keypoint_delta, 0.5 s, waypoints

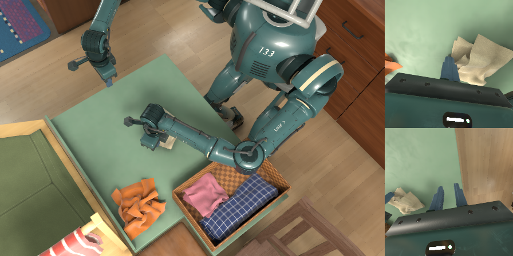R -248 1101 683, 0 100 0, -60 0 80, 25. L -74 1196 493, 0 100 1, 43 -1 90, 0. Base. Camera 1212, 4 91 42, 100 -4 0

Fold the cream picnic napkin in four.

L506500512
